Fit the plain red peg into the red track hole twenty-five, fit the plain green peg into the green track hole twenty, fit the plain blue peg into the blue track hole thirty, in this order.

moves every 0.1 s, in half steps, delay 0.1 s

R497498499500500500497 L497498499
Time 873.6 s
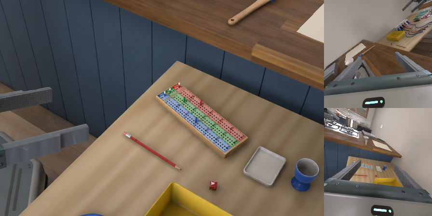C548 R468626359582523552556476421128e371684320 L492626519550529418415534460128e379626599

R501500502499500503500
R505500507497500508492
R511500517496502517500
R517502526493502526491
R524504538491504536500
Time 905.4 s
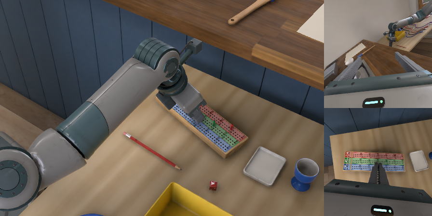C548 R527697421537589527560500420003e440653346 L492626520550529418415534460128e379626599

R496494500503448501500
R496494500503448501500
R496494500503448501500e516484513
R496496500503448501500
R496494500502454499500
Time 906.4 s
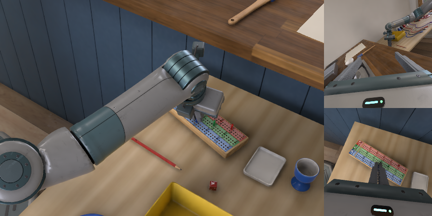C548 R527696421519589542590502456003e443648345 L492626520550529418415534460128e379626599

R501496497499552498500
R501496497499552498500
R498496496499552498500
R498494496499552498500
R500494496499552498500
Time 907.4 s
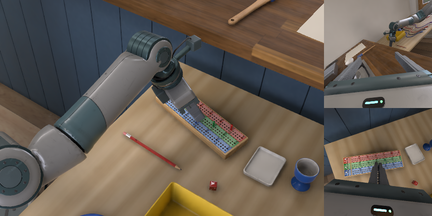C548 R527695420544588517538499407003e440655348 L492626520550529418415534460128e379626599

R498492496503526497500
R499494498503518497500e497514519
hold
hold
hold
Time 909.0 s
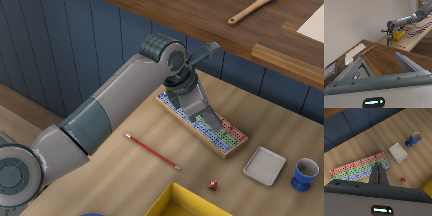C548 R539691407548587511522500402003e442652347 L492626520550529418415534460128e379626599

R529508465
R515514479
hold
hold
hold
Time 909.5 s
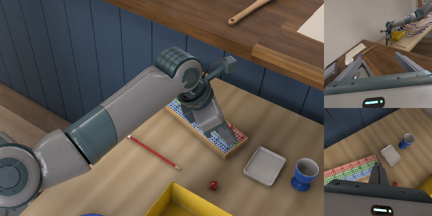C548 R545693400549587511522500402003e442651346 L492626520550529418415534460128e379626599

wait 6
R499500498
R497500497
R497502497
R497506497
R499508498
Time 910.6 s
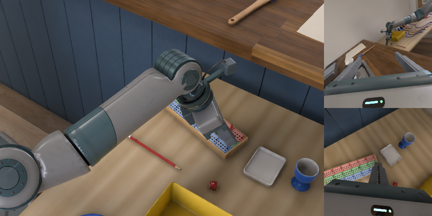C548 R544694400549587511522500402003e442651346 L492626520550529418415534460128e379626599

R499510498
R499510498
R497512499
R497514499
R497514499
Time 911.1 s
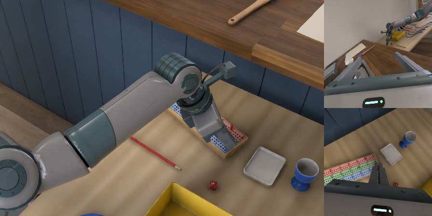C548 R545696400549586511522500402003e441652346 L492626520550529418415534460128e379626599

R497512499
hold
R497502499
R497496499
R497494499
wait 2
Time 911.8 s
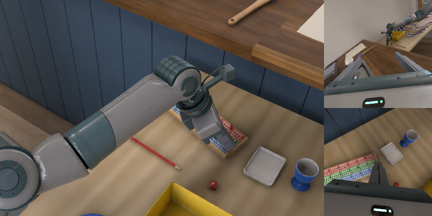C548 R544697400549587511521500402003e441652346 L492626520550529418415534460128e379626599

hold
R499494498
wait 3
R499500498
R499504498
R497506499
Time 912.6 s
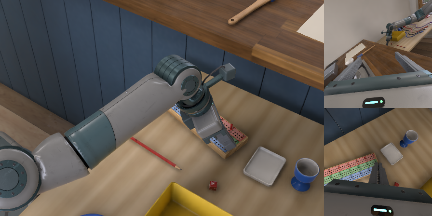C548 R545697400549587511522500402003e441652346 L492626520550529418415534460128e379626599

hold
hold
R497502499500500500515
hold
hold
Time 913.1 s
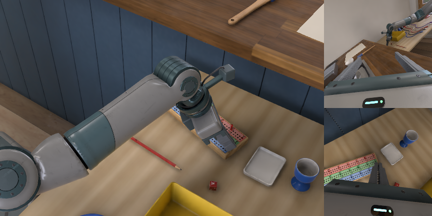C548 R545698400549586511521500402015e441653346 L492626520550529418415534460128e379626599

hold
R497494499
R497482499
R497466497500500500512
R487446494
R474430493500500500531
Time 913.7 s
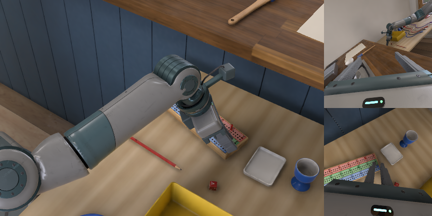C548 R544696400549586511521500402020e441652346 L492626520550529418415534460128e379626599

R447422487
R426420483500500500516
R414426481
R416434480501500502510
R428444482
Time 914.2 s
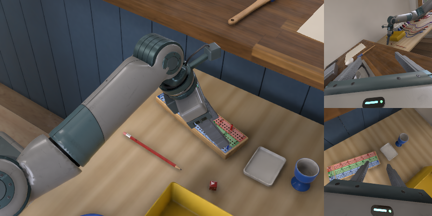C548 R534682398550586511521500402067e439649337 L492626520550529418415534460128e379626599

R440456485501500502503
R457468489
R471480492
R483488496
hold
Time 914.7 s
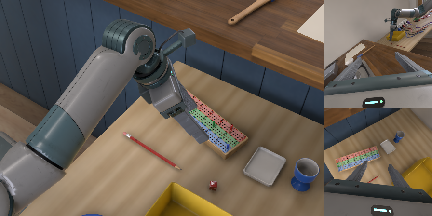C548 R523673395549586511521500402080e436647330 L492626520550529418415534460128e379626599

hold
hold
hold
hold
hold
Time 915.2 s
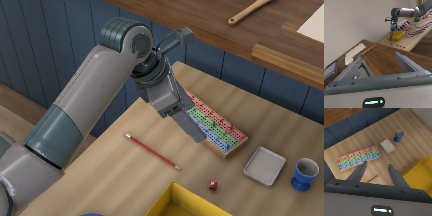C548 R522672395549586511521500402080e436647330 L492626520550529418415534460128e379626599

hold
hold
hold
hold
hold
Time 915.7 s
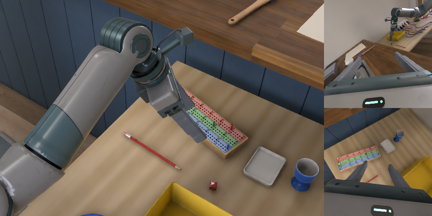C548 R522673395549587511521500402080e436647330 L492626520550529418415534460128e379626599

done
